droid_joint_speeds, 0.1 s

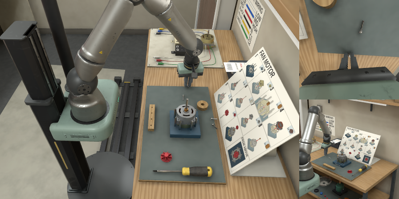R joints -21 29 0 114 11 36 93, 468 199 27, -2 12 -99, -99 -16 0, 8. Torso joints 470. Base. Camera 342 -717 802, -5 72 -69, 100 5 -2

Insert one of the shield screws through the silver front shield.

[-0.11, -0.13, -0.13, -0.07, -0.11, 0.27, 0.20, 1.00, 0.000, 0.000, 0.000, 0.00]
